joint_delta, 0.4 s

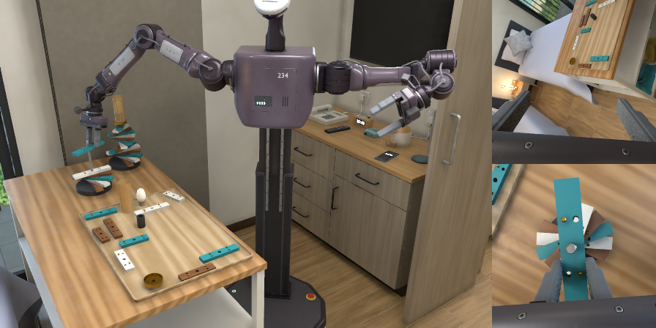R joints 35 124 -121 74 9 43 -81, -7 -766 200, 24 -8 -97, -33 -94 0, 29. L joints 92 100 -69 107 -77 60 158, 387 331 473, 20 -84 -50, -55 33 -77, 110. Torso joints 866. Base. Camera 1786 101 951, -91 -11 -41, -12 99 0

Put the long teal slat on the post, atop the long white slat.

R589428402450519463505471 B500500500
